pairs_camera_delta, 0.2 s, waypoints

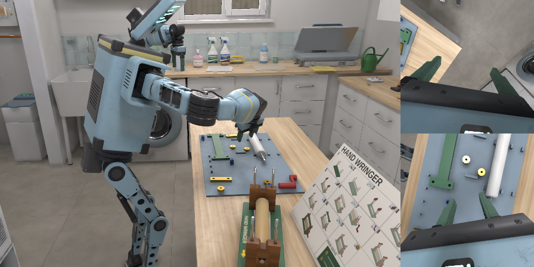R 198 14 1403, -8 62 78, 88 -32 34, 51. L -129 -392 1878, 1 92 39, -45 -34 83, 110. Base. Camera 689, -1 -92 -38

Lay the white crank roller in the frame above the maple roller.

R: position x=+26 y=-9 z=+55 rotation rx=+0.6 ry=+7.3 rz=+3.2 | L: position x=+0 y=+0 z=+0 | base forward=+0 left=+0 turn_left=+0.0
